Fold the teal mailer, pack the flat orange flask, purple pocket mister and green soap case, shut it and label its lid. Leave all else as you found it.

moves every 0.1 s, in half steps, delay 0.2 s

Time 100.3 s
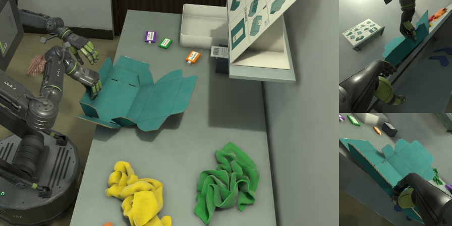C548 R432794545505600500600495497000t517540624i521554626m504551624r488546620l473550609e405745469 L418804603544585471431553550072t515497624i521410626m504409625r487409622l473410609e312775659

R501498497500488500500
R501498497500486500500
R500500500500484500500e497486484
R500500500500482500500
R500498500500484500500
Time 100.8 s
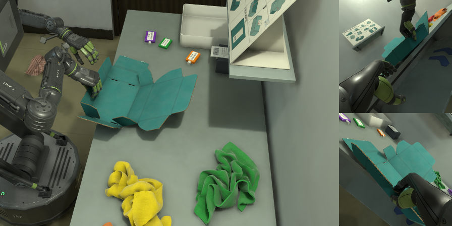C548 R432794545505600500600495505000t517540624i521554626m504551624r488546620l473550609e404744467 L418804603544585471431553550072t515497624i521410626m504409625r487409622l473410609e312775659

R500498500501490502500t499520492i499484493m500499500
hold
hold
hold
Rt500510496i501492497m500499499 L513472544507518508500e541474556
